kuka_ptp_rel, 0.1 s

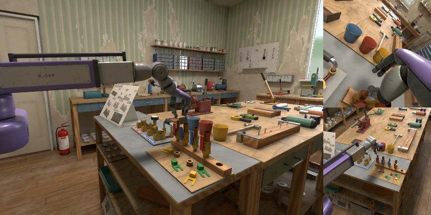R joints 24 93 101 12 -54 -18, 705 -238 156, 6 -1 -100, 99 -16 6, 30, tips 15 25 122, 23 70 123, 6 70 123, -9 32 78, -18 32 69. Torso joints 677. Base. Camera 167 -767 323, 62 77 -18, 78 -63 0

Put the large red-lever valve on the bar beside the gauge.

PTP_REL {A1 2.45, A2 0.17, A3 7.8, A4 1.57, A5 -1.33, A6 -2.67}
GRIP(48.7)
SET_thumb({thumb_x 0.0, thumb_y -2.0, thumb_z 0.1})
SET_index({index_x 0.0, index_y 1.7, index_z 0.0})
SET_middle({middle_x 0.0, middle_y 2.1, middle_z 0.1})
